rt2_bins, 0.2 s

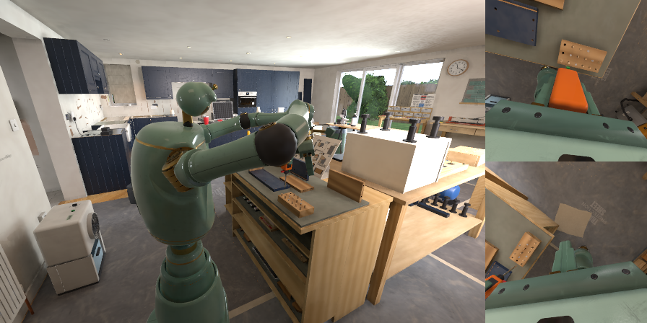R 496 -222 1164, 23 -11 -97, -43 -91 1, 0. L 532 77 1105, -1 -1 -100, 27 -96 1, 42. Base. Camera 142 -837 1431, 17 93 -32, 98 -18 -1

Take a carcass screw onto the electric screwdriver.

0 128 128 128 128 128 128 255 144 135 128 128 128 128 181 128 128 128
